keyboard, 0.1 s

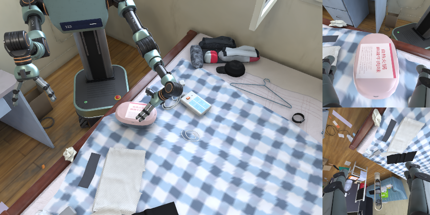R -519 839 718, 9 87 -49, 98 0 18, 126, tips 0 -75 146, 12 74 147, -12 74 147. L -113 1168 947, -70 71 11, 22 7 97, 126, tips 0 94 133, 12 -93 134, -12 -93 134. Camera 1309, -1 78 63, 100 1 0

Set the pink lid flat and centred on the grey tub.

L> d3 r3 s1
